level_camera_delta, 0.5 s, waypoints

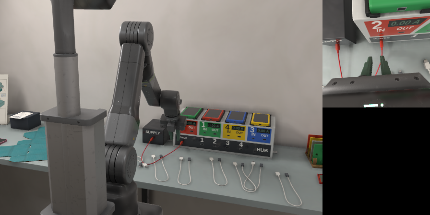R 70 565 1519, 12 90 41, 96 1 -29, 20. Base. Camera 641, 0 27 96, 100 -1 0

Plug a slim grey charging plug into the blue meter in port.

R678516398499496499500 B500500500
